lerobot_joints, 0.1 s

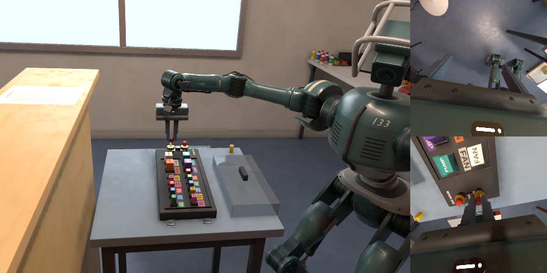R joints 94 60 -83 70 -92 101 -56, 514 -459 91, -1 0 -100, 91 -41 -1, 15. L joints -12 126 26 92 126 -99 17, 392 408 261, 0 0 -100, 0 -100 0, 110. Torso joints 254. Base. Camera 1067 557 620, -52 -75 -41, -84 54 6
{"right_j1.pos": 94.3, "right_j2.pos": 60.0, "right_j3.pos": -83.1, "right_j4.pos": 69.6, "right_j5.pos": -91.7, "right_j6.pos": 101.2, "right_j7.pos": -56.3, "right_grip.pos": 13, "left_j1.pos": -11.5, "left_j2.pos": 125.6, "left_j3.pos": 26.5, "left_j4.pos": 91.5, "left_j5.pos": 125.6, "left_j6.pos": -99.3, "left_j7.pos": 16.5, "left_grip.pos": 100, "t1.pos": 253.8, "forward.pos": 0.0, "left.pos": 0.0, "turn_left.pos": 0.0}

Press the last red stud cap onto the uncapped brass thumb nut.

{"right_j1.pos": 94.2, "right_j2.pos": 60.0, "right_j3.pos": -83.0, "right_j4.pos": 69.6, "right_j5.pos": -91.7, "right_j6.pos": 101.1, "right_j7.pos": -56.2, "right_grip.pos": 0, "left_j1.pos": -11.5, "left_j2.pos": 125.6, "left_j3.pos": 26.5, "left_j4.pos": 91.5, "left_j5.pos": 125.6, "left_j6.pos": -99.3, "left_j7.pos": 16.5, "left_grip.pos": 100, "t1.pos": 253.8, "forward.pos": 0.1, "left.pos": -0.1, "turn_left.pos": 0.0}
